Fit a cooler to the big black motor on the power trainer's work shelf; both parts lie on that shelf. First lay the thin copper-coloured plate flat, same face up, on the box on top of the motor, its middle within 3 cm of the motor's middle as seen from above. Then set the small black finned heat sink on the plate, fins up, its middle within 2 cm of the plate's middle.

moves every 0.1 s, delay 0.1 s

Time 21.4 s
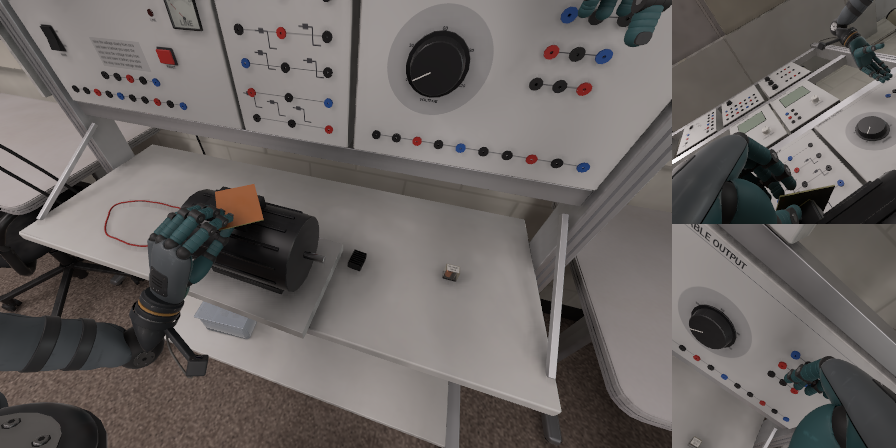C545 R562512329500600500531500595096t515488623i521606624m504606625r487607622l472604602e575504256 L455580328551493586492599513014t515468624i522439626m504439625r488438622l473437609e394556271

L494500478
L494499479i499500500
L497499487
L499500495
hold
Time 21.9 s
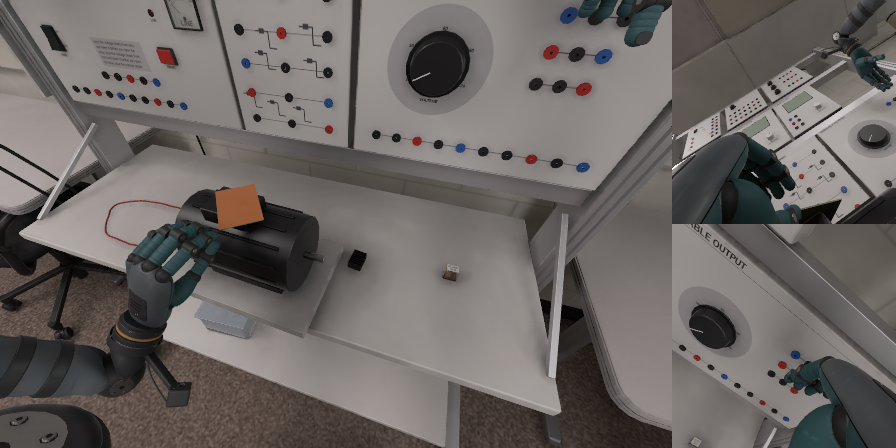C545 R562512329500600500531500595096t515488623i521606624m504606625r487607622l472604602e575504256 L452580319551493586492599513014t515467624i521438625m504439625r488438622l473436609e392554267

hold
L498488500503498497500t500504500i500497500m500496500r500497500l500497500
L495476502506496494500t500509500i500491500m500491500r500491500l500491500
L492466505508493491500t500514500i500486500m500486500r500489500l500486500
L491458507509491489500t500517500i500484500m500484500r500488500l501487500
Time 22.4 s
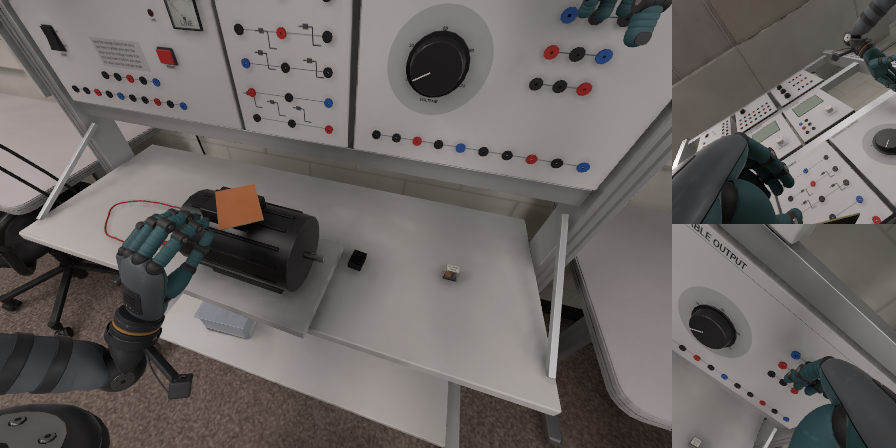C545 R562512329500600500531500595096t515488623i521606624m504606625r487607622l472604602e575504256 L449571321545482588499598520031t515476624i521430625m504430625r488430622l473428610e392552266

L492455510510490488500t500517500i500484500m500483500r500486500l500486500
L495455513509490487500r500487500
L501455519506490486500l500495500
L508458526502490485500l500497500
L516464531497490486500
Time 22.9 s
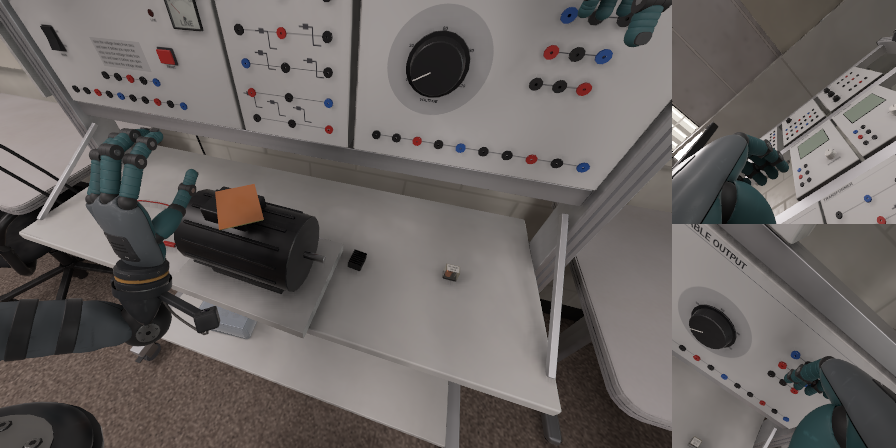C545 R562512329500600500531500595096t515488623i521606624m504606625r487607622l472604602e575504256 L447548329523464590516593533063t515492624i521414625m504414625r488414622l473413610e392551267

L523472535492490487500
L528483535487492490500e522512540
L531494532484494493500e525506540
L532503528482496497500l500499500
L532510524481498499500
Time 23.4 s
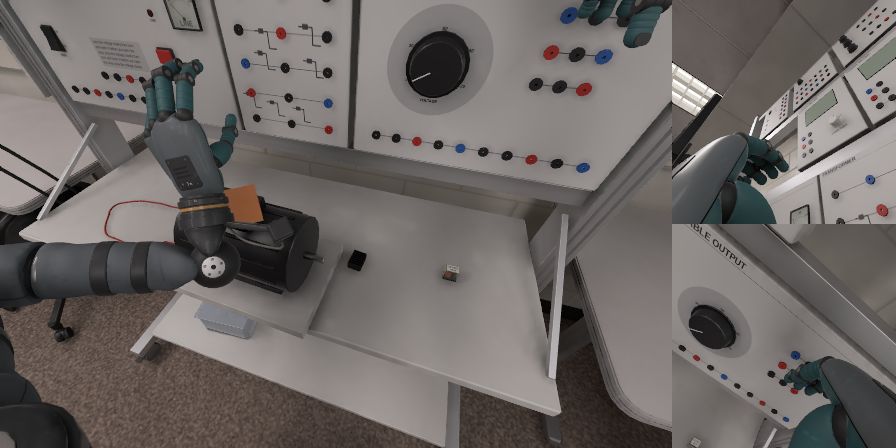C545 R562512329500600500531500595096t515488623i521606624m504606625r487607622l472604602e575504256 L459538348503481598530594517064t515493624i521414625m504413625r488414622l472411609e401557284

L531514519481499501500
L530518514481500503500
L529521511481501504500
L528522509482502505500
L526523507482502506500
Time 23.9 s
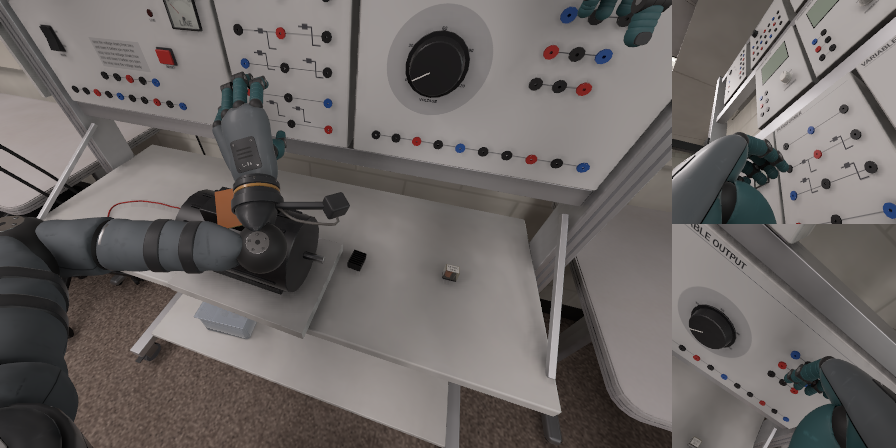C545 R561512328500600500531500595096t515488623i521606624m504606625r487607622l472604602e575504256 L477551359503520598526595480064t515493624i521414625m504413625r488414622l472412609e415560298

L524524505482502506500e516500512
L523525503483503506500e516498511
L523525501483503507500
L522526499483504508500
L521525498484504508500
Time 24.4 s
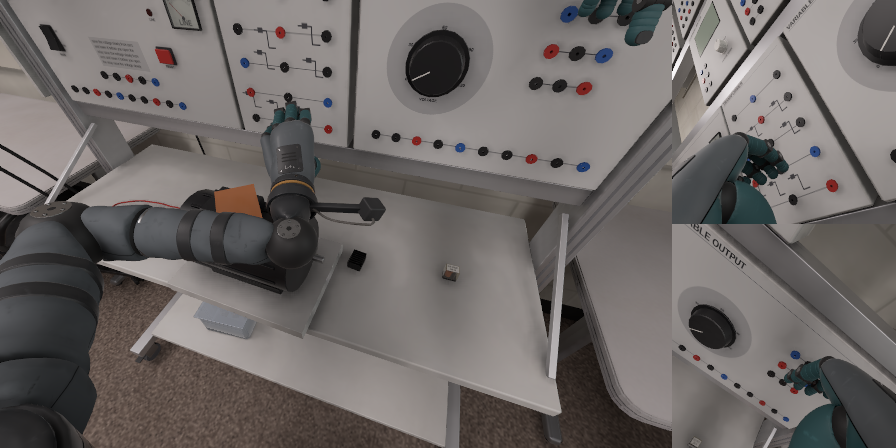C545 R561512328500600500531500595096t515488623i521606624m504606625r487607622l472604602e575504256 L488564361503548587514586452064t515493624i521414625m504413625r488414622l472412609e422560303

L520526497484504508500
L519525495484505508500
L518524493484505508500e512498506
L517524492484505508500e513497506
L516523491484505508500
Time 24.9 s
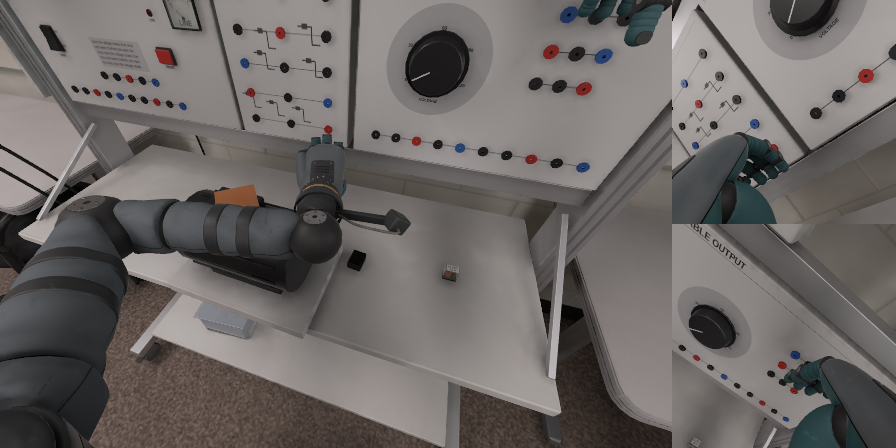C545 R561512328500600500531500595096t515488623i521606624m504606625r487607622l472604602e575504256 L498580358500573568497568427064t515493624i521414625m504413625r488414622l472412609e429561307

L515522490484506508500
L513520489484506508500
L512518489484506508500
L511516488485507508500
L510514487485507508500
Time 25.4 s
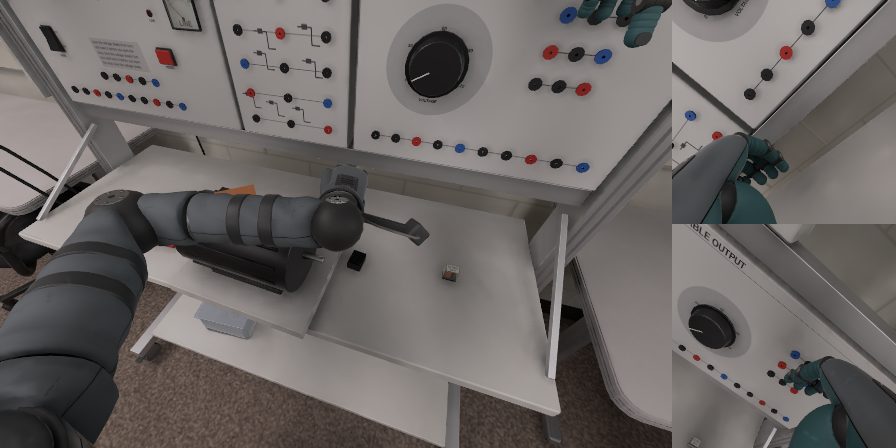C545 R561512328500600500531500595096t515488623i521606624m504606625r487607622l472604602e575504256 L506592352493590543479541411064t515493624i521414625m504413625r488414622l472412609e435561309

L508511487484507507500e507494503
L507508488484507506500e507492503
L505506488484507505500
L503507489485507504500
L502521494489506503500
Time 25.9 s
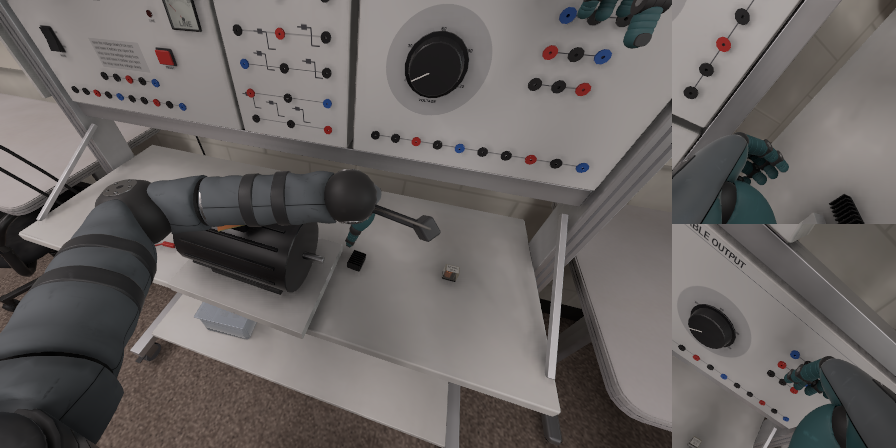C545 R561512328500600500531500595096t515488623i521606624m504606625r487607622l472604602e575504256 L509599344486598513462507408064t515493624i521414625m504413625r488414622l472412609e439558311

L502535499493504502500
L502537502
L501530503
L500517501500500500500
hold
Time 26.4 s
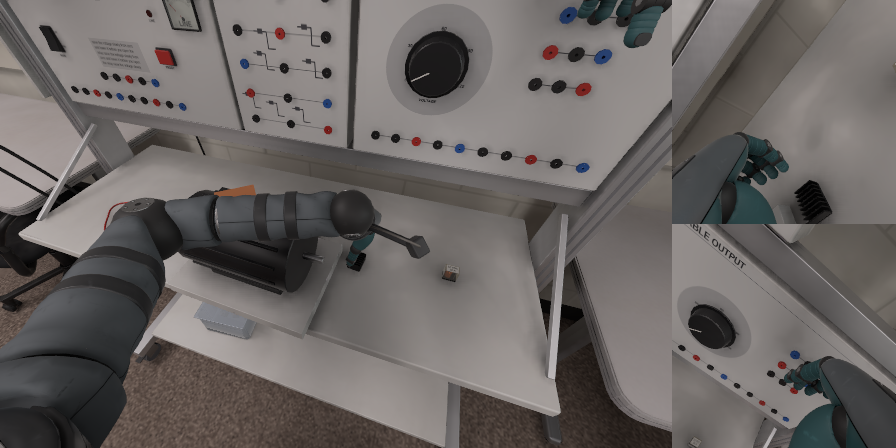C545 R561512328500600500531500595096t515488623i521606624m504606625r487607622l472604602e575504255 L510614345484598507458500409064t515493624i521414625m504413625r488414622l472412609e440565310

L500500499
hold
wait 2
L500508499
L501517499
L501520499
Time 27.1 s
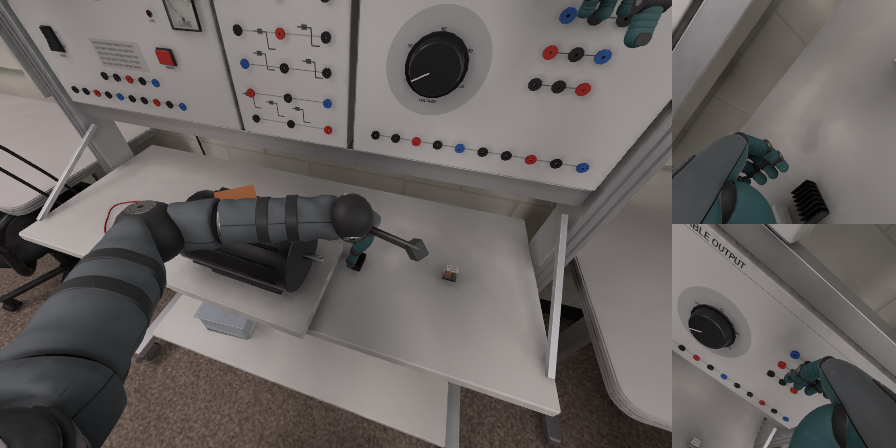C545 R561512328500600500531500595096t515488623i521606624m504606625r487607622l472604602e575504256 L510616345484598507458500409064t515493624i521414625m504413625r488414622l472412609e440566310

L500517499e502506499
L500510499e502502500
hold
hold
hold
Lt500493500i500505500m500506500r500506500l500503500
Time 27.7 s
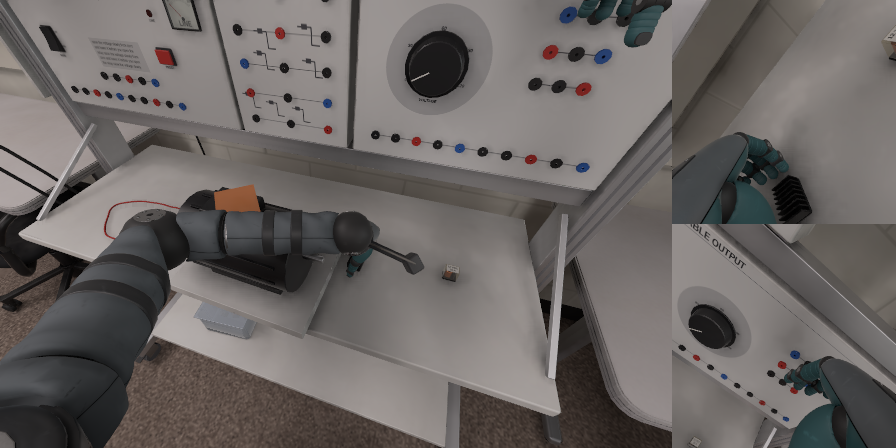C545 R561512328500600500531500595096t515488623i521606624m504606625r487607622l472604602e575504256 L511623345484598507458500409064t515493624i521414625m504413625r488414622l472412609e441569309

L500500499t500488500i500511500m500511500r500511500l500509500
Lt500487500i500512500m500512500r500512500l500508499
Lt500489500i500512500m500512500r500512500l500505498
Lt501500500i500501500m500501500r500505500l500506499
Lt501495499i500503499m500500499r500504500l500507500
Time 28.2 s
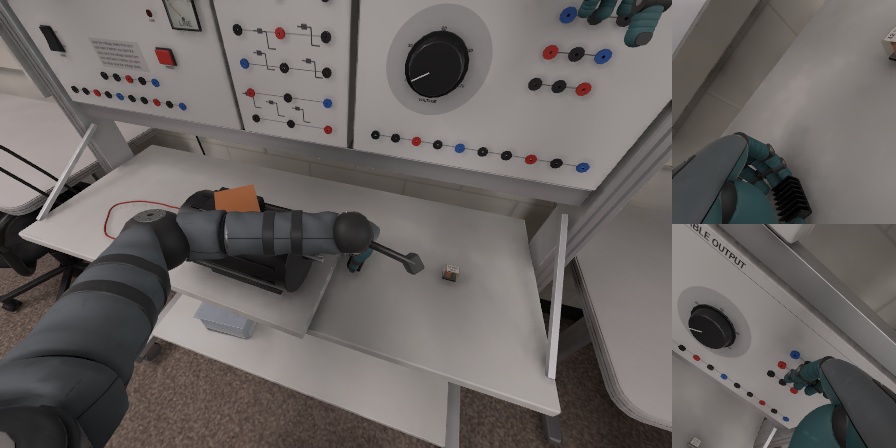C545 R561512328500600500531500595096t515488623i521606624m504606625r487607622l472604602e575504256 L511624345484598507458500409038t515480624i521427626m504427625r488429622l473423609e441569309

Lt501488497i500505498m500501499
Lt501484497i500508498m500504499
L500495499t501487498i500508499
L500489499t501486497i500510498m500506499r500502500l500502500
L499482499i500512498l500503500
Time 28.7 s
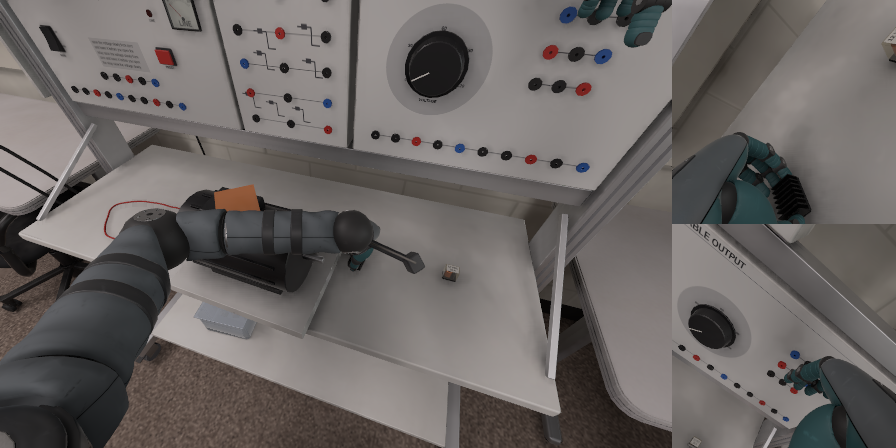C545 R561512328500600500531500595096t515488623i521606624m504606625r487607622l472604602e575504256 L511622345484598507458500409036t516477624i521427625m504426625r488431622l473428609e441568309

L499478499m500506499
L500477499
L500480499
L500487499
L499494499
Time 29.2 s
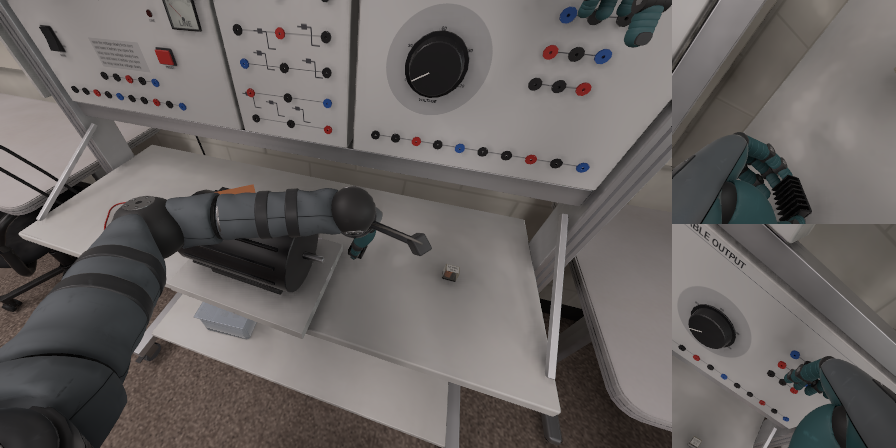C545 R561512328500600500531500595096t515488623i521606624m504606625r487607622l472604602e575504256 L511612345484598507458500409036t515478624i521428625m504427625r488433622l473431609e441564310

hold
hold
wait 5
L496488498500501500500
L492475498500502500500
L488463498500502500500e489481500
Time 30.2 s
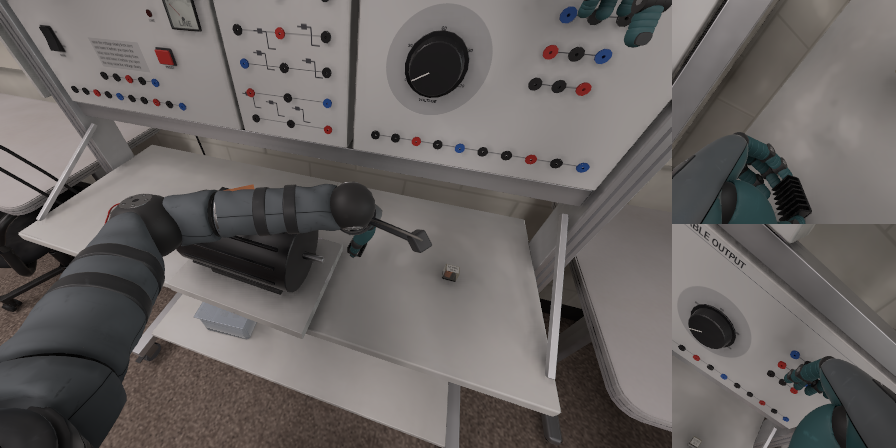C545 R561512328500600500531500595096t515488623i521606624m504606625r487607622l472604602e575504255 L509608345484598507458500409036t515478624i521428625m504427625r488433622l473431609e438561310

L486456496500502500500e487477499
L485451496500503500500e486475498
L483452497500503500500e487479498
L477455497500504501500e484483494
L471459496500506501500e478483490
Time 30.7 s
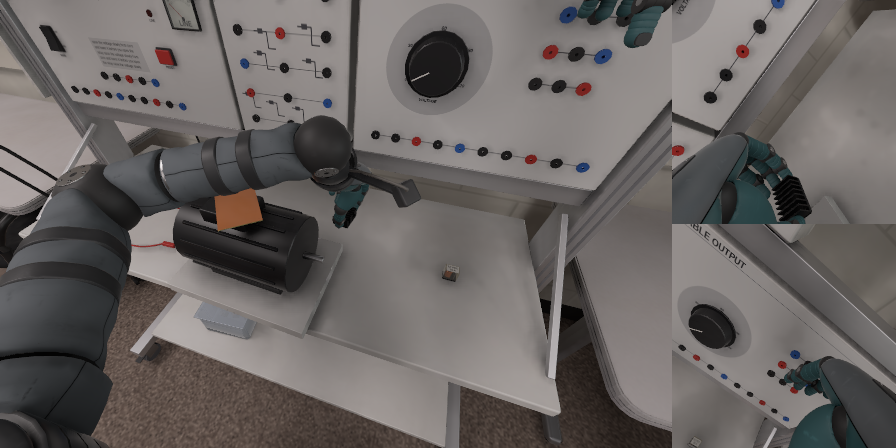C545 R561512328500600500531500595096t515488623i521606624m504606625r487607622l472604602e575504256 L502585344485599508454500411035t515478624i521428625m504427625r488433622l473431609e432551309

L464466495500507500500
L458474495500508500500
L453483496500509500500
L451490496500509500500
L451495496499509501500
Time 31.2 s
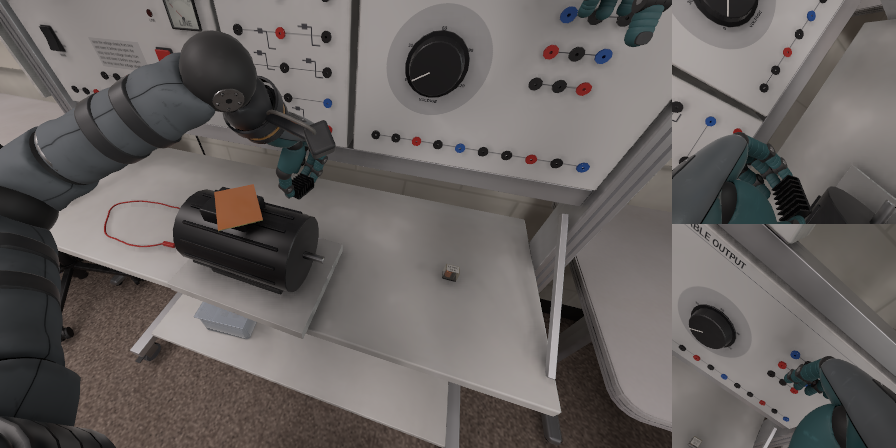C545 R561512328500600500531500595096t515488623i521606624m504606625r487607622l472604602e575504256 L482569342486598511442501419035t515478624i521428625m504427625r488433622l473431609e414546299

L453498496499509501500
L461503496500507500500
L472509497500505500500
L486512498500503501500
L496513498
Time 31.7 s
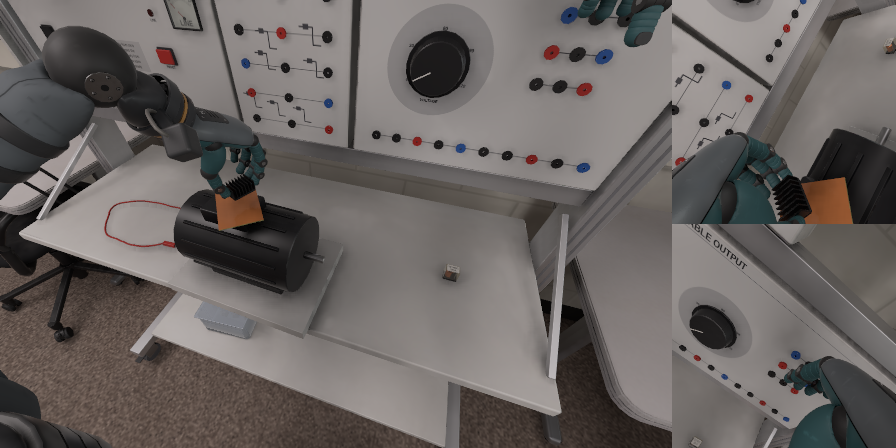C545 R561512328500600500531500595096t515488623i521606624m504606625r487607622l472604602e575504256 L459570341488599512431500428035t515478624i521428625m504427625r488433622l473431609e399548282

L500512498
L501510499
L500506499
hold
hold
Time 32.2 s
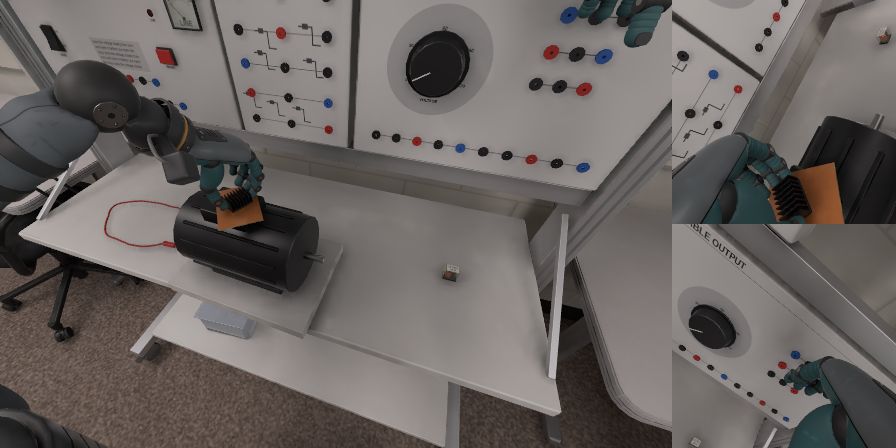C545 R562512328500600500531500595096t515488623i521606624m504606625r487607622l472604602e575504256 L458576341487598512430500429035t515478624i521428625m504427625r488433622l473431609e397549279

L501500498
Lt501488498i499507499m500504499
Lt500496500i500502500m500501500
Lt500501500i500499500m500499500r500499500l500499500
Lt500501500m500499500r500498500l500498500
Lt500502500i500498500m500498500r500497500l500497500
Lt500502500i500498500m500497500r500497500l500497500
